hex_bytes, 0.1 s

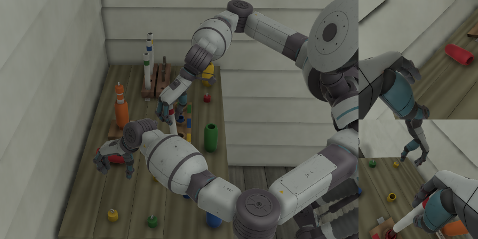R -30 1024 1370, -3 100 4, -87 0 -48, 16, tips 17 40 152, 34 74 153, 9 78 155. L -223 1092 1153, 0 100 0, 93 0 -37, 69, tips 21 -13 154, 34 -103 155, 9 -103 155. Base. Camera 1240, 0 60 80, 100 0 0

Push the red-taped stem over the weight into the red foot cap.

8027AD81F7A280E806FF78008008008008008008008008008008008008008008006AA800800800800800800800800800800800800
